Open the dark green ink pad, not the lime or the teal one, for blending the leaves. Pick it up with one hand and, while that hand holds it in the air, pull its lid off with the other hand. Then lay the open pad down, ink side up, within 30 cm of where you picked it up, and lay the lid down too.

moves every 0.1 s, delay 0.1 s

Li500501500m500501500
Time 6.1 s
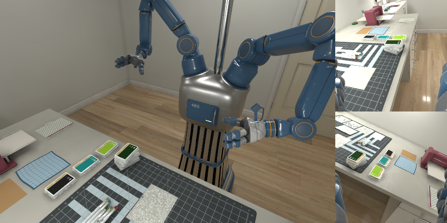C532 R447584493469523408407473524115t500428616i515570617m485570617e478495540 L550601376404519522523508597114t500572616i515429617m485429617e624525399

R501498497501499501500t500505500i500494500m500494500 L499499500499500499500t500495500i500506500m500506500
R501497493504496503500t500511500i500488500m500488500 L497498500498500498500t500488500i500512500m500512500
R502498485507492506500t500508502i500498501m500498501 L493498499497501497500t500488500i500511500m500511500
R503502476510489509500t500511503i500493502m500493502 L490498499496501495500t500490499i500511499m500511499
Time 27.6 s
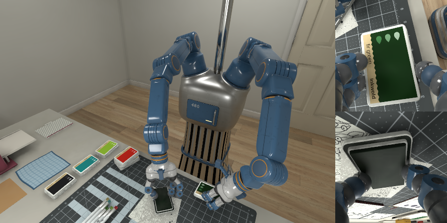C532 R494651349512589456599490508051t500459616i513517622m485548617e497564440 L539647346451582528564512575055t500540616i515465617m485458618e585556390

Rt500493500
Rt500503500i501498500
Rt500507501
hold
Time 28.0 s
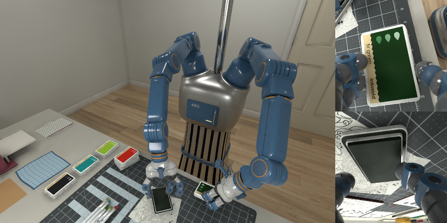C532 R494649349512589456599491508060t500449616i515514621m485548617e497563440 L539647346451582528564512575055t500540616i515465617m485458618e585556390

Rt500506500i500508501m500494500
Rt500503500i500526498m500496500
Ri500529497
hold
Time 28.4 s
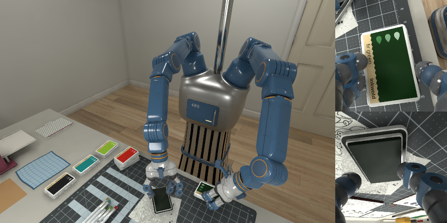C532 R494649349512589456599490508058t500454616i515524621m485545617e497563440 L539647346451582528564512575055t500540616i515465617m485458618e585556390

Ri500515497
hold
R500499500
R498500500
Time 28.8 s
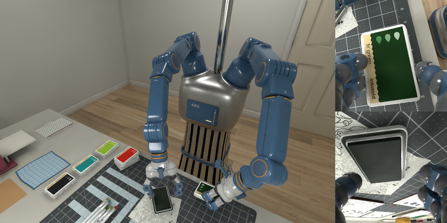C532 R494649349512589456599490508067t500454616i515542618m485545617e497564440 L539647346451582528564512575055t500540616i515465617m485458618e585556390

R495502499499501499500
R494506499
R495509499499501499500
R497508499499501499500
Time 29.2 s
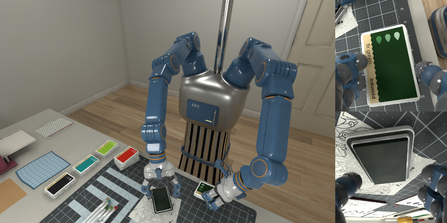C532 R492651349513588455599489507067t500454616i515544617m485545617e497568441 L539647346451582528564512575055t500540616i515465617m485458618e585556390

R499506500
R499502501500500499500
R500500501
hold
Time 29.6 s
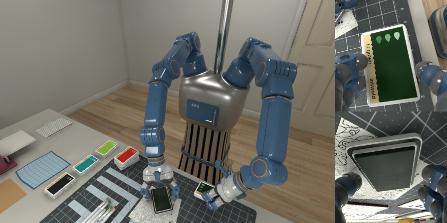C532 R491653349514588455599488506067t500454616i515544617m485545617e497570441 L539647346451582528564512575055t500540616i515465617m485458618e585556390

hold
R500500500t500503500i500497500m500497500
R500501500t500508500i500492500m500492500
Rt500512500i500488500m500488500
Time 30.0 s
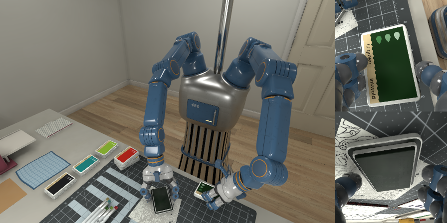C532 R491654349514588455599488506065t500456616i515543617m485544617e497571441 L539647346451582528564512575055t500540616i515465617m485458618e585556390

Rt500512500i500488500m500488500
Rt500502500i500498500m500498500
Rt500502499i500497499m500499499
hold
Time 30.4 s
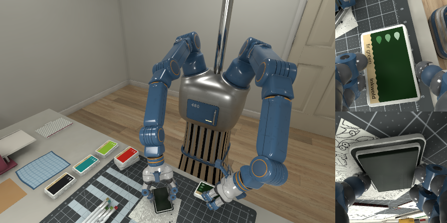C532 R491654349514588455599488506048t500465616i516536618m485534617e497571441 L539647346451582528564512575055t500540616i515465617m485458618e585556390

Rt500505499i500495499m500497499
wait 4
Rm500499500
hold
hold
R501498501
R501496501
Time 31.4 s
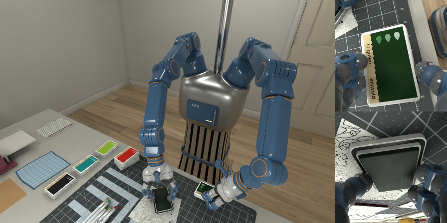C532 R491654349514588455599488506044t500467615i516536618m485531617e497570441 L539647346451582528564512575055t500540616i515465617m485458618e585556390

R500493500i500494499m500499500
R500492500
Rt500502499i499496499m500498500 Lt500496499m500507499
Rt500502499i499497499
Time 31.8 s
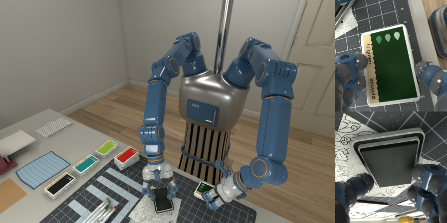C532 R492651349514588455599488506039t500469615i516531617m485531616e496568441 L539647346451582528564512575055t500540616i515465617m485458618e585556390

Rt500499501i500501501m500501501
Rt500501500i500499500m500500501
Rt500502500m500499500
R500499502t500498500i500502500m500502500
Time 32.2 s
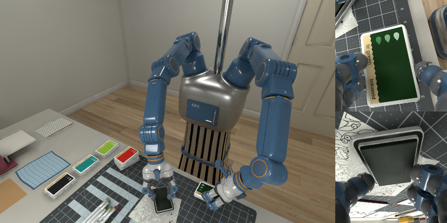C532 R492651349514588455599488506038t500470615i515530617m485530617e496568441 L539647346451582528564512575055t500539616i515465617m484458618e585556390

R500498503501500501500t500489501i500510501m500510500
R499498506502500501500t500484501i500515500m500515500
R499498508502500501500t500486500i500514500
R498499510502500501500t500491500i500509500
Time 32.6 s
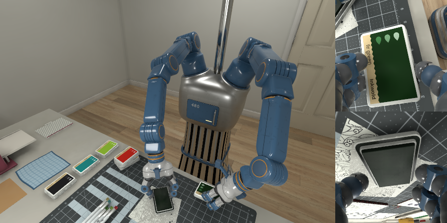C532 R491650351513589457599489506061t500458616i515541617m485541617e495564441 L539647346451582528564512575055t500539616i515465617m484458618e585556390

R499500511503500501500
R499502511504500501500
R499505510504499501500
R499506507503499501500
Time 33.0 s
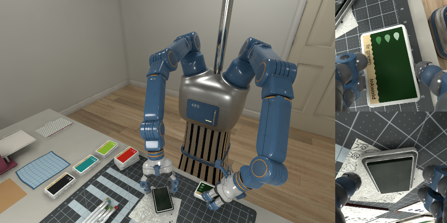C532 R491652355511591461599490506069t500454616i515545617m485545617e494561442 L539647346451582528564512575055t500539616i515465617m484458618e585556390

R500507504502500501500
R500505501
R500503500501500501500
hold
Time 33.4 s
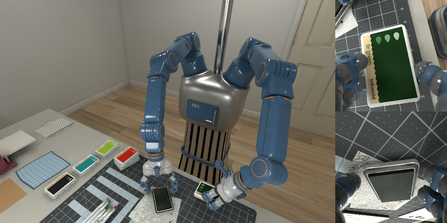C532 R490654356510592463599491506069t500453616i515545617m485545617e495563441 L539647346451582528564512575055t500539616i515465617m484458618e585556390

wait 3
Rt500503500i500497500m500497500
Rt500505500i500495500m500495500
hold
Rt500505500i500495500m500495500
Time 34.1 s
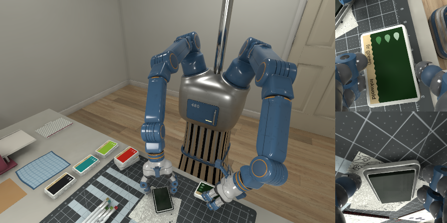C532 R490654356510593464599492506064t500456616i515543618m485542617e495563441 L539647346451582528564512575055t500539616i515465617m484458618e585556390

Rt500505500i500495500m500495500 Lm502507499
Rt500505500i500495500m500495500
Rt500501500i500499500m500499500
Rt500503500i500498500m500499500
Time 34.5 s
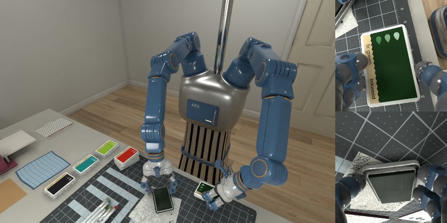C532 R490654356510593464599492506055t500460616i515538618m485537617e495563441 L539647346451582528564512575055t500539616i515465617m485458618e585556390

hold
Rt500504499i500496499m500498499
R501500501m500498500
R501500504500502500500m500498500
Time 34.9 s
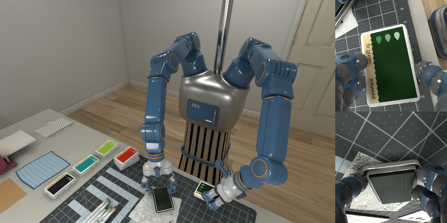C532 R491654356510593464599491506052t500462615i515537617m485536617e495563441 L539647346451582528564512575055t500539616i515465617m485458618e585556390

R500500507500504500500m500498500
R500501511500505500500t500502500
R500501514500507500500t500502500i501497500
R500501515500508500500
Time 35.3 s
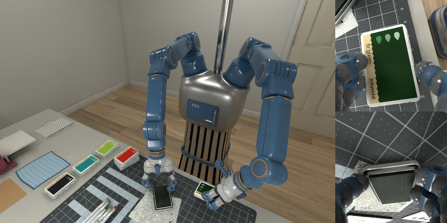C532 R491654361507593463600491498050t500463615i514537617m485535617e494556441 L539647346451582528564512575055t500539616i515465617m485458618e585556390

R501501515500508500500
R502501515500509500500
R502501515501509500500
R502501512501507500500
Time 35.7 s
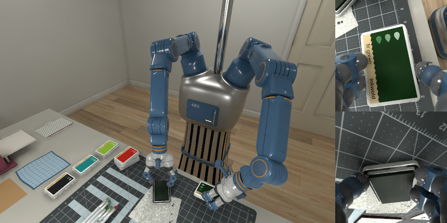C532 R491654367502593462598491485049t500463615i514536617m485535617e496548441 L539647346451582528565512575055t500539616i515465617m485458618e585557390

R501501508500504500500
R500501505500502500500
hold
hold
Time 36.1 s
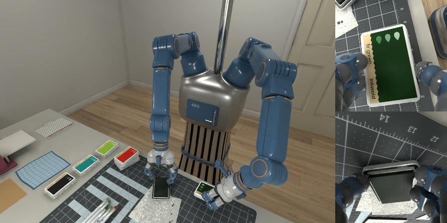C532 R491654369501593462598491480049t500464615i514536617m485535617e497546441 L539647346451582528564512575055t500539616i515465617m485458618e585556390

hold
R501501503500502500500
R502501507500504500500
R504501511500507500500
R505502513500509500500
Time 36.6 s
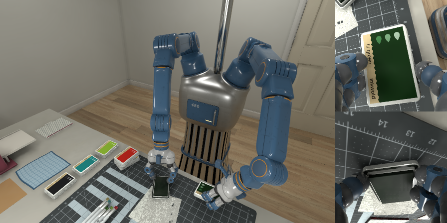C532 R492654371499593462597491476049t500464615i514536617m485535617e500544441 L539647346451582528564512575055t500539616i515465617m485458618e585556390

R505502515501510500500
R506502515501510500500
R507502515500510500500
R507502515500510500500
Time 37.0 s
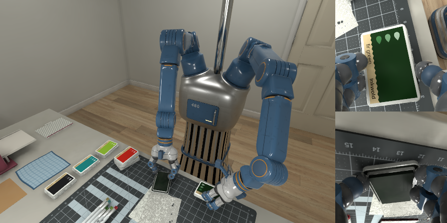C532 R494654377494593463592491462049t500464615i514536617m485535617e507539440 L539647346451582528565512575055t500539616i515465617m485458618e585557390

R508502514500510500500
R509502514501510500500
R509502514501510500500
R509503513500510500500
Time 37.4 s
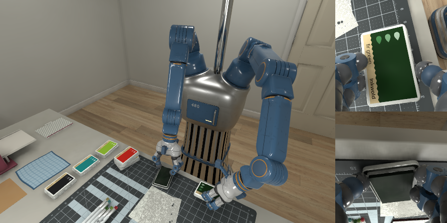C532 R497654383488593464585491448049t500464615i514536617m485535617e516536439 L539647346451582528565512575055t500539616i515465617m485458618e585557390

R509503512500509500500
R509504511501508500500
R507503508500506500500
R505503506500504500500
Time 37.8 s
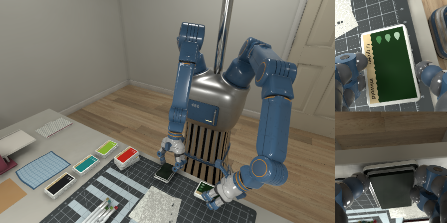C532 R501655388483593466578491438049t500464615i515536617m485535617e523535438 L539647346451582528565512575055t500539616i515465617m485458618e585556390

R504502504
R503502503501501500500
R502502502
hold
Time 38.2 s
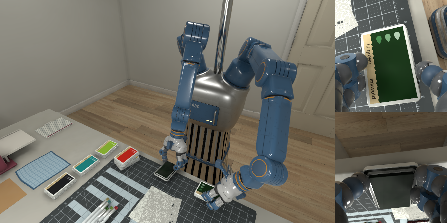C532 R502655389482593467576492435049t500464615i515536617m485535617e525535438 L539647346451582528564512575055t500539616i515465617m485458618e585556390

Ri501498500
hold
hold
R502502502
R503502504
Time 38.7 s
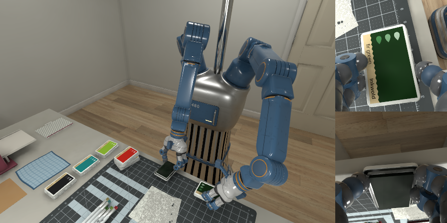C532 R502655390482593467576492435049t500464615i514536617m485535617e526535438 L539647346451582528564512575055t500539616i515465617m485458618e585556390

R503502504
R503502503
R502502502
hold
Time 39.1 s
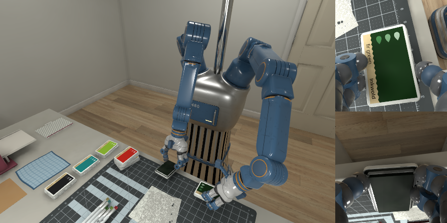C532 R503655391482593467575492435049t500464615i515536617m485534617e526534438 L539647346451582528564512575055t500539616i515465617m485458618e585556390

hold
Rt500499501i501499500m500501501
Rt500494501i501505500m500506501
Rt500488501i501510500m500512501
Rt500487500i500512500m500513500
